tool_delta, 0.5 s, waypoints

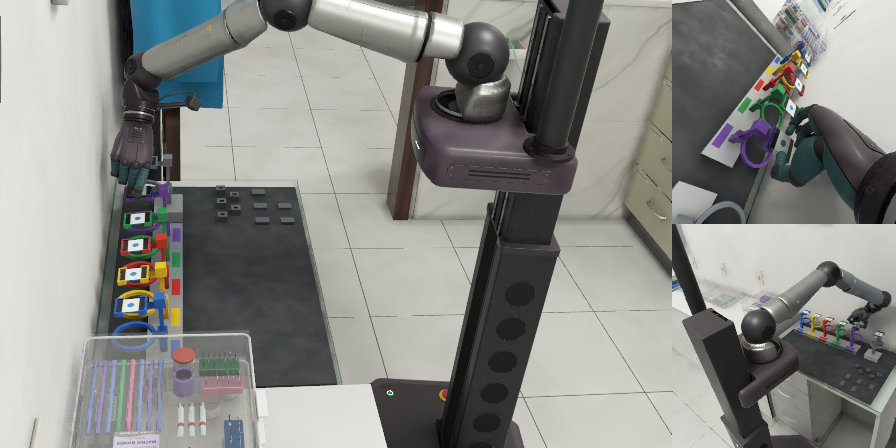R -310 879 1443, -13 99 -3, 12 -1 -99, 17, tips 17 26 106, 17 71 107, 6 45 65, -10 42 58, -22 42 52. Base. Camera 1812, 5 54 84, 100 -9 0

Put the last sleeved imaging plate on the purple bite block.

R503499514504500500485t500503499i501496499m500500499r500500500l500500500 B500500500
